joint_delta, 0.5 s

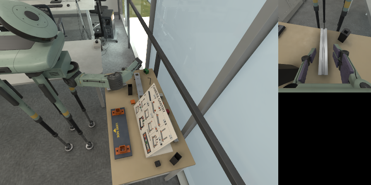R joints 31 104 -102 97 135 -108 47, 570 92 68, -67 -21 -71, -29 96 -1, 52. Torso joints 620. Base. Camera 587 -794 939, 12 64 -76, 99 -14 4

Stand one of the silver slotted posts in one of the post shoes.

R536477486567473541514500 B500500500
